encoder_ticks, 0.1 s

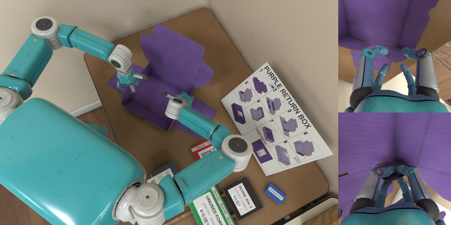R joints 71 46 -89 111 -150 69 -39, 512 -154 62, 63 3 -78, 58 -69 44, 3, tips 0 -8 123, 8 0 122, 0 8 123, -7 0 123. L joints 79 40 -74 107 -93 85 -38, 396 93 133, -5 -4 -100, -51 -86 6, 43, tips 0 28 123, 28 0 123, 0 -28 123, -28 0 123. Torso joints 412. Base. Camera 122 -297 1018, 28 18 -94, 53 -85 -1
2858,2570,1033,3313,347,2836,1599,3,0,-8,123,8,0,122,0,8,123,-7,0,123,2947,2501,1208,3266,992,3017,1610,43,0,28,123,28,0,123,0,-28,123,-28,0,123,412,0,0,2048

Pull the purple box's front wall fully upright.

2855,2565,1030,3299,353,2824,1591,0,0,5,115,-5,-1,115,0,-10,113,8,-1,114,2953,2520,1196,3303,978,3029,1536,43,0,28,123,29,0,123,0,-28,123,-29,0,123,412,0,0,2048
